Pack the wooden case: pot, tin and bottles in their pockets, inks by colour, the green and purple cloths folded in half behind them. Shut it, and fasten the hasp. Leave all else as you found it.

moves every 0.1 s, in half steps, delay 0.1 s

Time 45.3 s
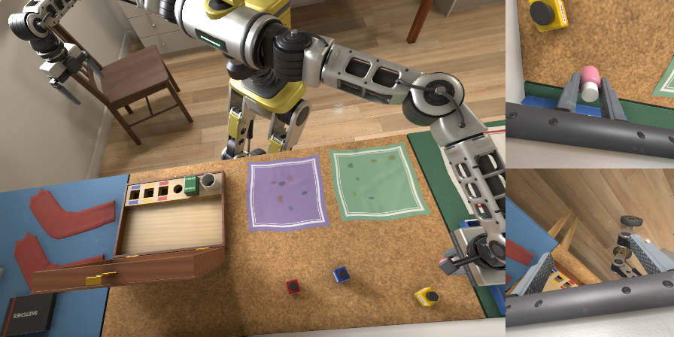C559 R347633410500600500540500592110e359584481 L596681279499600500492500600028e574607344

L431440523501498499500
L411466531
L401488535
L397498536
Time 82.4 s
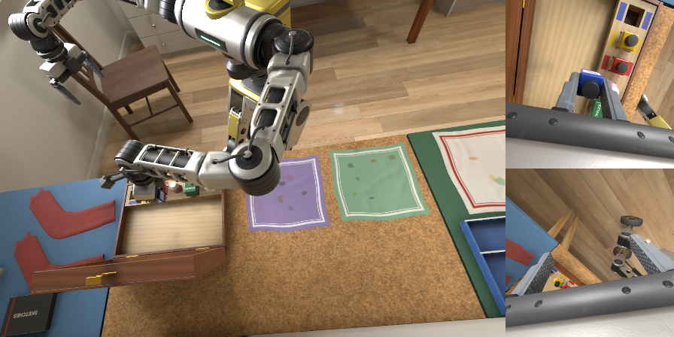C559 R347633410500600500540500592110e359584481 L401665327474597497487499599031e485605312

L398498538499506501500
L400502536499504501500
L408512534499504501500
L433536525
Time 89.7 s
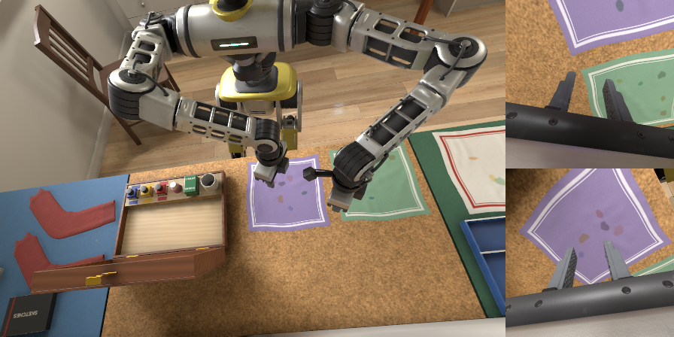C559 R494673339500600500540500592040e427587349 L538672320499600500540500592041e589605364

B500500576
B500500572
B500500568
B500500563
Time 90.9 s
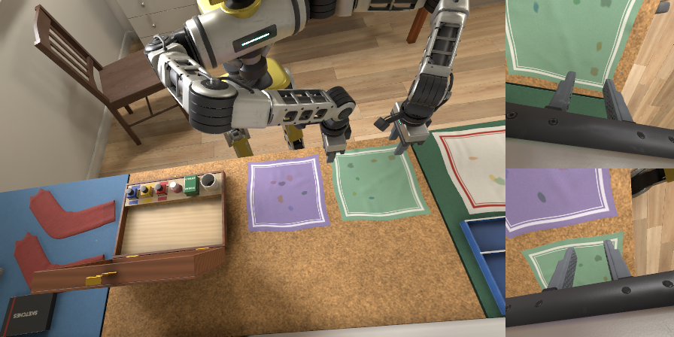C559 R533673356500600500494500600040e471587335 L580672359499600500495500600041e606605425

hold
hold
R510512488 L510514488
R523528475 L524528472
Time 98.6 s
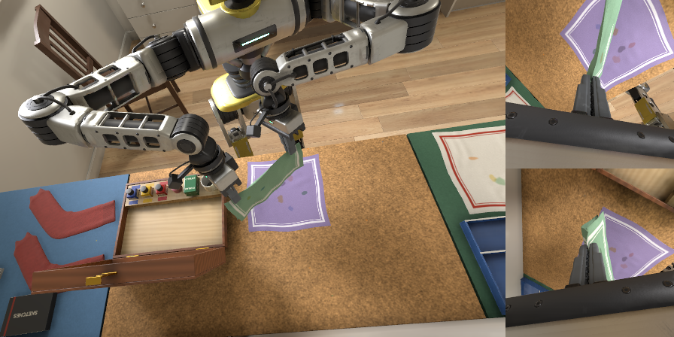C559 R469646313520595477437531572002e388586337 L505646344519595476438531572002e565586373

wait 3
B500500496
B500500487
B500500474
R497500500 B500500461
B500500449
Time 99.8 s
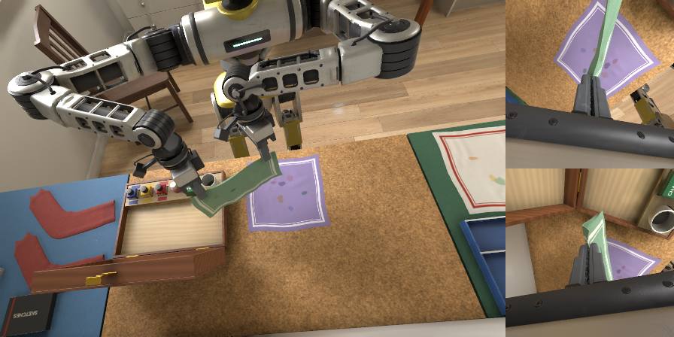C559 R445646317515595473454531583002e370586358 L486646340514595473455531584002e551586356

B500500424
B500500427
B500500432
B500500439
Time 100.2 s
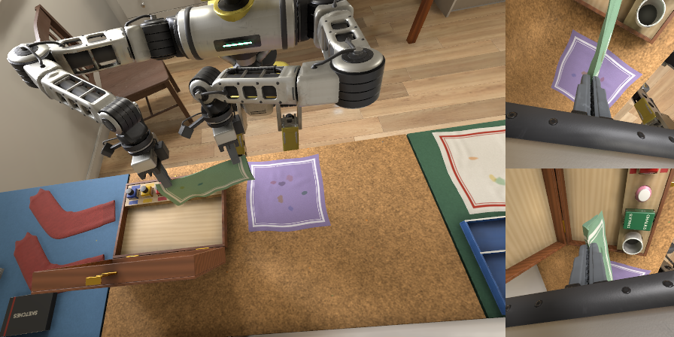C559 R420646328508595470475531592002e357586385 L466646340507595470475531592002e532586341

R501500499 B500500447
B500500458
B500500471
R501500499 L501500499 B500500484
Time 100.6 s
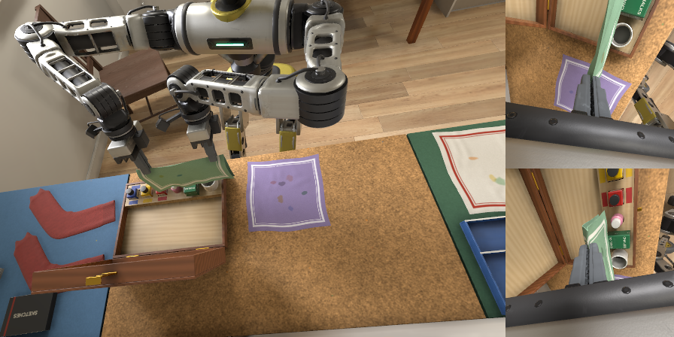C559 R404646338503595469490531595002e351586405 L452646343502595469490531595002e517586333

L504500499
R501500499
hold
hold
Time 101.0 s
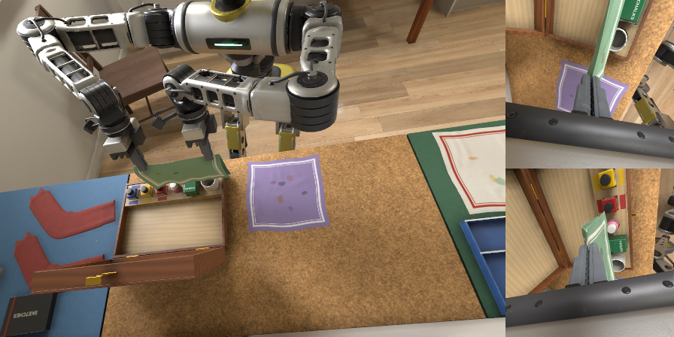C559 R402646340502595469493531595002e351586408 L450646344501595469492531595002e515586332

hold
R500500500 L500500500
hold
hold
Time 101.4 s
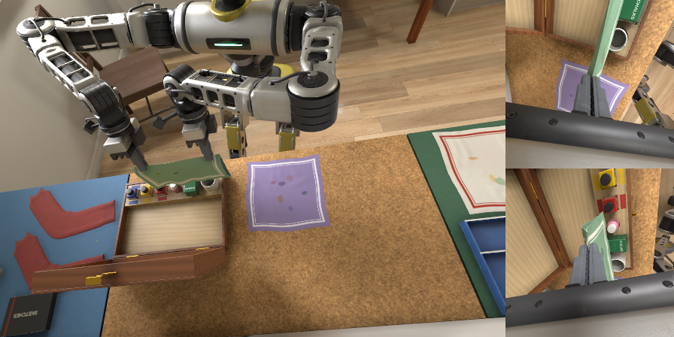C559 R402646340502595469493531595002e351586408 L450646344501595469492531595002e515586332

hold
hold
hold
hold
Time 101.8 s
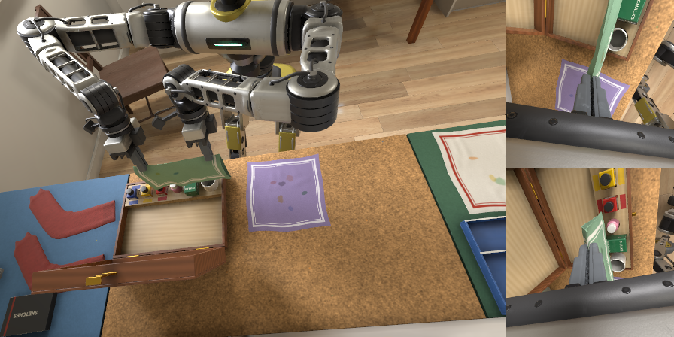C559 R402646340502595469493531595002e351586408 L450646344501595469492531595002e515586332

hold
hold
hold
hold
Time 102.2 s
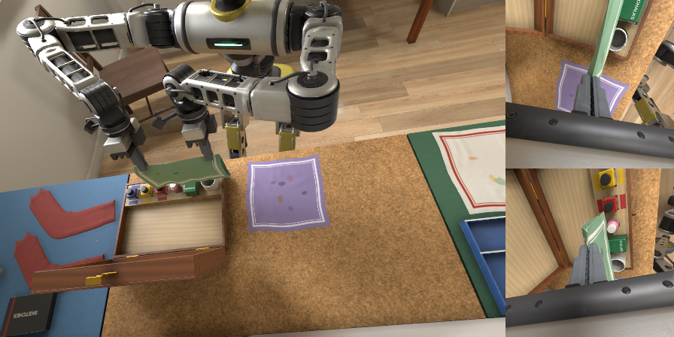C559 R402646340502595469493531595002e351586408 L450646344501595469492531595002e515586332

hold
hold
R491506481 L492506480
R483512458 L483514458
R475520436 L472522435
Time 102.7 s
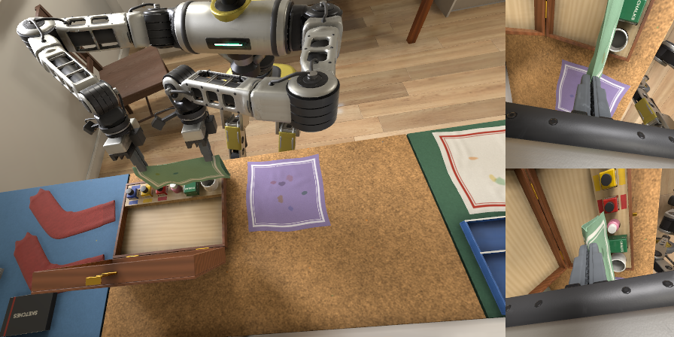C559 R402647339502595469493531595002e351586407 L449646343501595469493531595002e515587332

R469526420 L466526420
R463528411 L463528411
R462530410e523508448 L460528408
R462530410e529510443 L459528407
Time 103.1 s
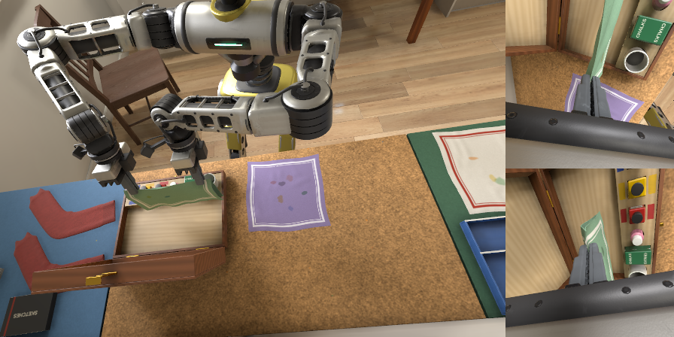C559 R395652322502595470493530595002e354588398 L443652326502595470492530595002e512592332

R460530408e532514443 L460530408
R462528410e533524444 L462532410
R467532418e536528445 L464532415
R478542450 L475540447
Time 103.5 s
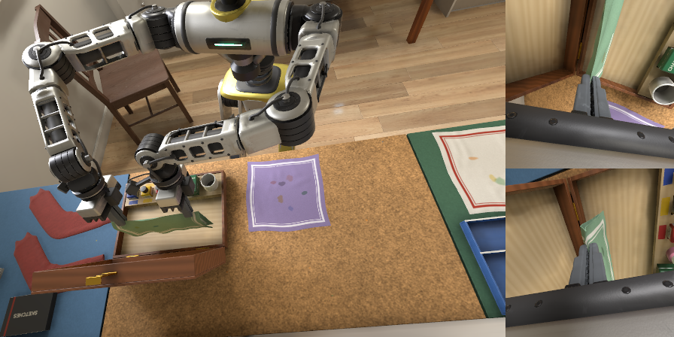C559 R387658303502595470493530595002e361591385 L434658306502595470492530595002e504598333

R488550484501500501500 L486550483501500501500
R494546517506500500500 L492548518504500502500
R496542539508500500500 L494542541510500502500
R496542548513500502500 L494540549513502502500
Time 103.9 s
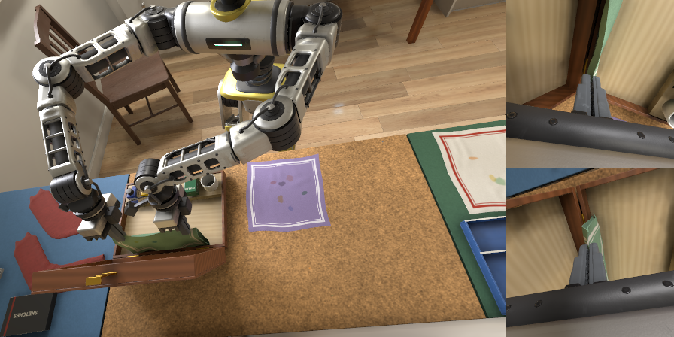C559 R384668298502596472493528596002e364596380 L431668301502596471492529595002e499605335

R496544548517500501500 L496542548517502501500e499522501
R497546547520500501500 L496546545518500502500e497522503
R497546547520500501500 L496546545520500501500
R499544545518500502500 L497546547520500501500
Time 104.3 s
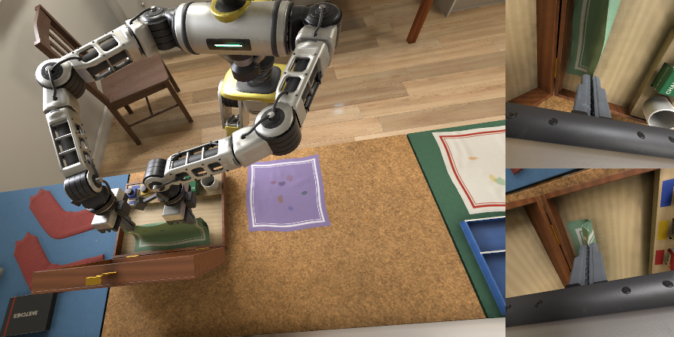C559 R383678308501599483492517598002e362599382 L430677311500598482492517598002e499610335

R497546547518500502500 L497546547518500502500
R496542542516500502500 L496542542516500502500
R496538539513500502500 L497538538513500502500
R498532532508500500500 L496532534508500500500
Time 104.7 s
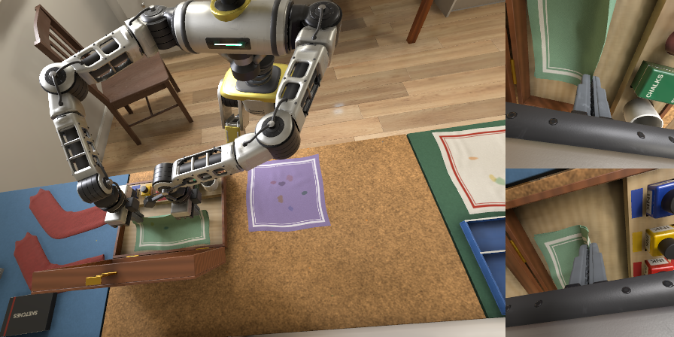C559 R382687318500600496492504600002e362602383 L429687321499600496492504600002e498616336

R498526527506500500500 L498524527506500500500
R499514517 L498514516
R500504506
hold
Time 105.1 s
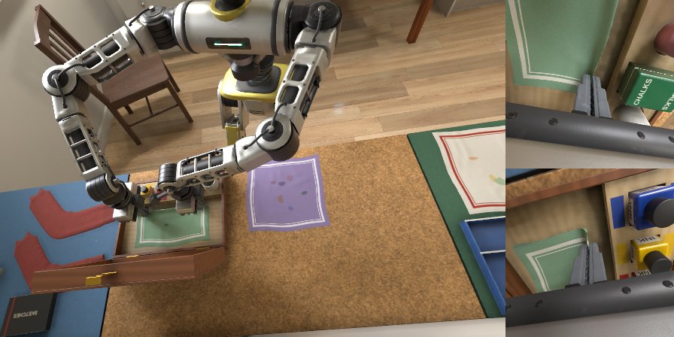C559 R381693323500600500492500600002e361604384 L428693327499600500492500600002e498620337

hold
R500500500500500500527 L500500500500500500527
hold
hold
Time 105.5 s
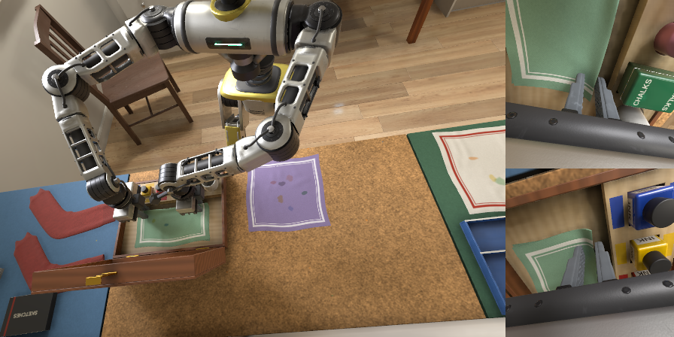C559 R381693323500600500492500600029e361604384 L428693327499600500492500600029e498620337

hold
R500488500 L500486500
R500466500 L500466500
R501438499 L501438499e507460488
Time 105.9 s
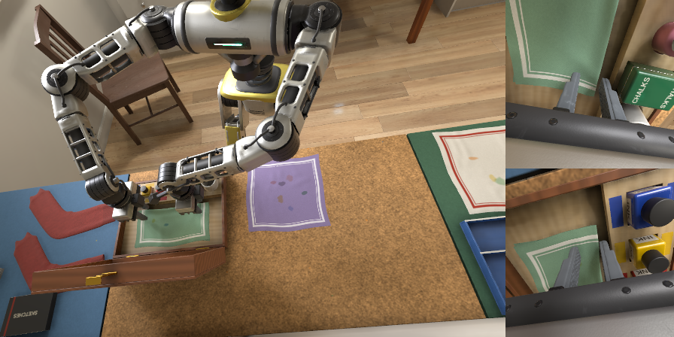C559 R381691323500600500492500600029e361604384 L428691327499600500492500600029e498620337

R501414499e491456517 L503414500
R516408502e495452513 L518410502
R542420507 L544422506
R572448509501502499503 L573448508500502500503
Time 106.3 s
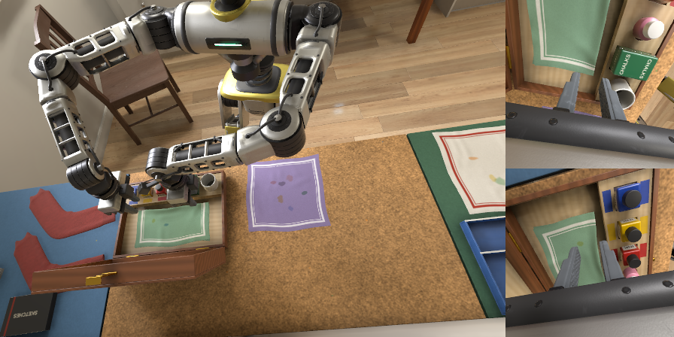C559 R384673324500600500492500600029e359596387 L431673327499600500492500600029e501610334

R594478513 L593478511
R604500517 L604500512
R607506515500502500500 L609508513
R607506515e542490455 L609510513501502499500e603496499
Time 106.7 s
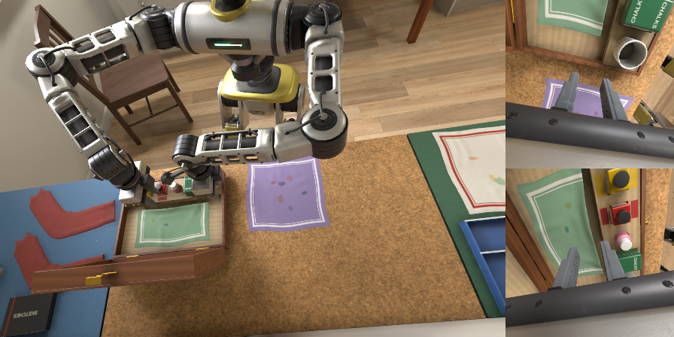C559 R404669327500600500493500600032e363592383 L451668330498600499493500600032e521606329

R608506516 L607510515
R607506518500502500503 L607510515501502499503
R606506516 L609510513501502499500
R606506516500500500505 L609508513
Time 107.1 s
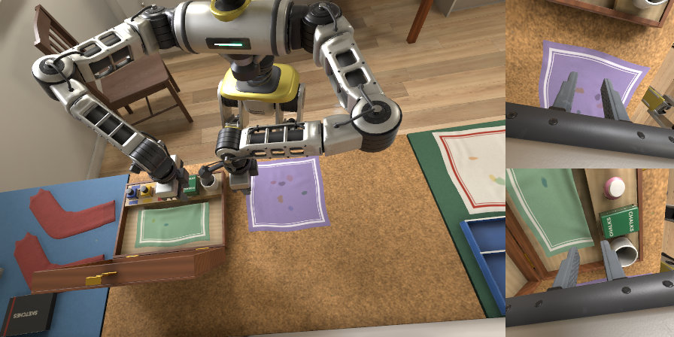C559 R428670330499600500495500600032e373590373 L475670333498600500495500600035e544606331

R607506515 L609508513501502499500
R607506515501502499506e576500459 L606508513501502499503e600494554
R606506516 L606508513e599490561
R604504515499502499500 L606506513
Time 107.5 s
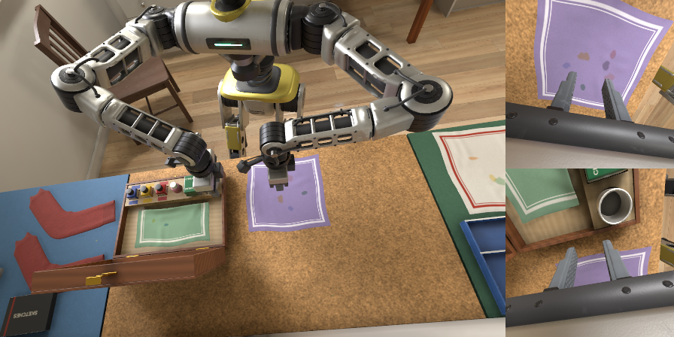C559 R451672334499600501496499600038e388591363 L498672336498600500496500600038e567606340

R601504515 L603506513499502499500
R586504513 L586506510
R563504509 L562504508
R538502505500500500503 L537504504501500499503
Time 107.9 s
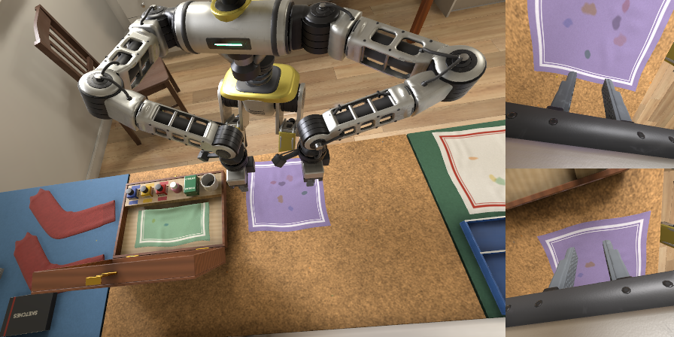C559 R471672337500600500496500600038e405592357 L518673338498600499497500600038e586605357

L516502502
R503500500
hold
hold
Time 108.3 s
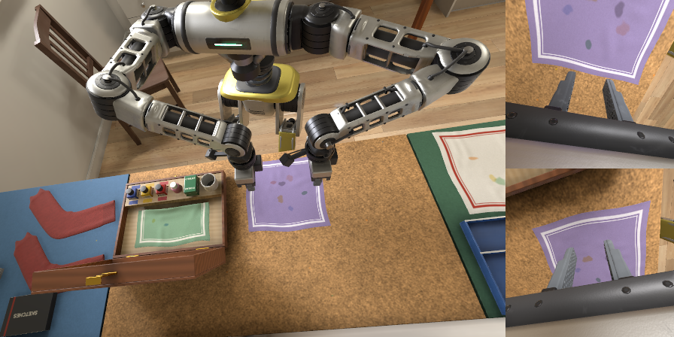C559 R474673337499600500496500600041e410593356 L522673339499600500497500600041e589605361

hold
hold
R499524499 L500522500
R499548499 L500546500
R499572496 L501570499500498500500
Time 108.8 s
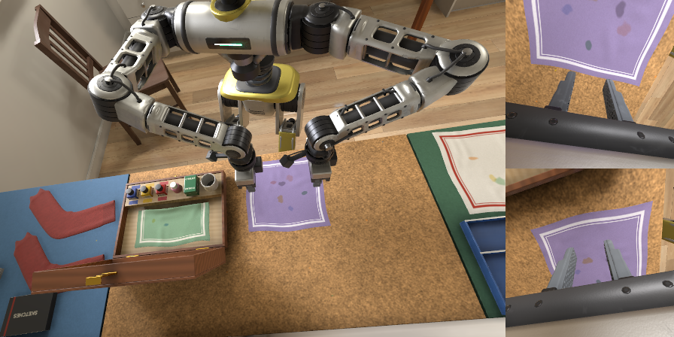C559 R474676337499600500496500600041e410594356 L522677339499600500497500600041e589606361

R500584494500498500500 L500580497
R500580497 L500576500
R500564500 L500562500
R499544499499500499500 L500544500e489510488
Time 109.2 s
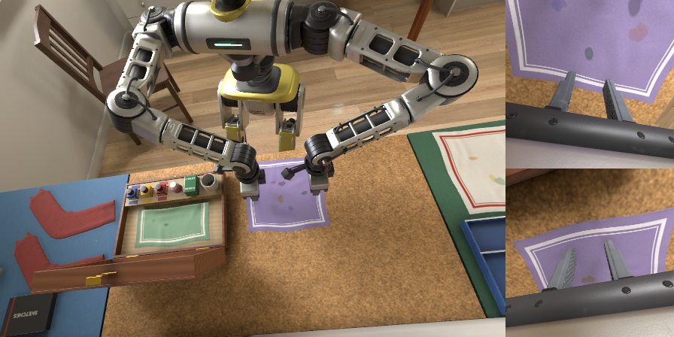C559 R474693336499600501495499600041e413604355 L522693338499600500496500600041e587611358

R500528500 L500530500
R500514500 L499514499
R499508501500500500492 L499508499500500500492
R497508500 L497508500
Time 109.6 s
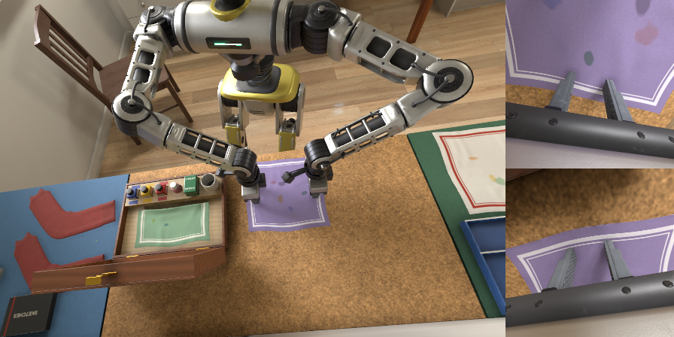C559 R474697336500600500495500600040e414608355 L522697339499600500496500600041e585612357

R496508498500500500492 L496508498501500501490
L494508500501500501492
R494508500500500500492 L494508500500500503490
L496508501500500503492
